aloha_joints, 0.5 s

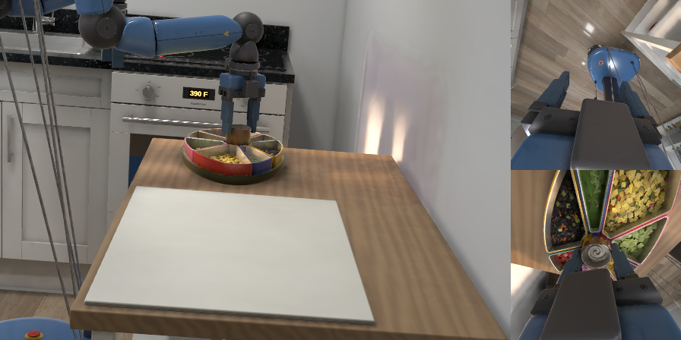R joints 4 4 93 0 -97 79, 462 -245 80, 0 0 -100, -99 -11 0, 55. L joints 5 -20 130 0 -110 -5, 300 235 155, 0 0 -100, 0 -100 0, 94. Torso joints 845. Base. Camera -347 -1961 505, 43 86 -27, 90 -43 8
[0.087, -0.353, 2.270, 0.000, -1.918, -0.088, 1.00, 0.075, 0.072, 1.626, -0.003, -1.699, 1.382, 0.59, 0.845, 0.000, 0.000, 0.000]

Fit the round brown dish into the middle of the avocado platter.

[0.087, -0.353, 2.270, 0.000, -1.917, -0.088, 1.00, 0.076, 0.071, 1.570, -0.003, -1.639, 1.381, 0.48, 0.845, 0.000, 0.000, 0.000]
